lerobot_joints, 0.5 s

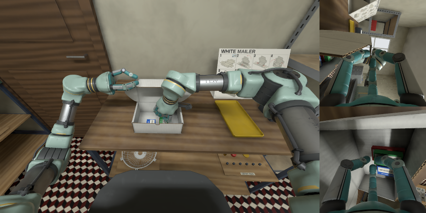R joints 97 21 -96 108 -130 90 96, 517 -12 49, 31 14 -94, -80 57 -18, 14, tips 0 -15 147, 12 7 145, -13 8 146. L joints 45 29 -11 95 -92 83 -30, 551 112 221, 18 -98 2, 60 12 79, 16, tips 0 16 147, 12 -8 146, -14 -9 147. Torso joints 250. Base. Head 1 42. Camera 108 2 473, 75 1 -67, 1 -100 0
{"right_j1.pos": 96.9, "right_j2.pos": 21.2, "right_j3.pos": -95.8, "right_j4.pos": 107.7, "right_j5.pos": -129.8, "right_j6.pos": 90.1, "right_j7.pos": 96.5, "right_grip.pos": 10, "right_thumb_x.pos": 0.0, "right_thumb_y.pos": -15.4, "right_thumb_z.pos": 147.0, "right_index_x.pos": 12.2, "right_index_y.pos": 7.3, "right_index_z.pos": 145.1, "right_middle_x.pos": -13.2, "right_middle_y.pos": 7.6, "right_middle_z.pos": 146.4, "left_j1.pos": 45.0, "left_j2.pos": 28.8, "left_j3.pos": -11.1, "left_j4.pos": 95.1, "left_j5.pos": -92.4, "left_j6.pos": 82.8, "left_j7.pos": -30.5, "left_grip.pos": 11, "left_thumb_x.pos": 0.0, "left_thumb_y.pos": 15.8, "left_thumb_z.pos": 146.8, "left_index_x.pos": 12.3, "left_index_y.pos": -8.0, "left_index_z.pos": 146.4, "left_middle_x.pos": -14.3, "left_middle_y.pos": -9.0, "left_middle_z.pos": 147.2, "t1.pos": 249.8, "forward.pos": 0.0, "left.pos": 0.0, "turn_left.pos": 0.0, "pan.pos": 0.6, "tilt.pos": 41.6}

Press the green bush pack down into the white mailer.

{"right_j1.pos": 96.1, "right_j2.pos": 21.2, "right_j3.pos": -96.5, "right_j4.pos": 107.8, "right_j5.pos": -130.2, "right_j6.pos": 89.9, "right_j7.pos": 96.8, "right_grip.pos": 28, "right_thumb_x.pos": 0.0, "right_thumb_y.pos": -15.1, "right_thumb_z.pos": 146.1, "right_index_x.pos": 46.6, "right_index_y.pos": 27.5, "right_index_z.pos": 152.4, "right_middle_x.pos": -13.1, "right_middle_y.pos": 8.2, "right_middle_z.pos": 146.9, "left_j1.pos": 48.7, "left_j2.pos": 29.4, "left_j3.pos": -11.8, "left_j4.pos": 89.9, "left_j5.pos": -91.3, "left_j6.pos": 88.5, "left_j7.pos": -14.3, "left_grip.pos": 0, "left_thumb_x.pos": 0.0, "left_thumb_y.pos": 16.0, "left_thumb_z.pos": 146.1, "left_index_x.pos": 6.6, "left_index_y.pos": -2.6, "left_index_z.pos": 142.7, "left_middle_x.pos": -9.9, "left_middle_y.pos": -10.5, "left_middle_z.pos": 145.8, "t1.pos": 249.3, "forward.pos": 0.0, "left.pos": 0.1, "turn_left.pos": 0.0, "pan.pos": 0.6, "tilt.pos": 41.6}
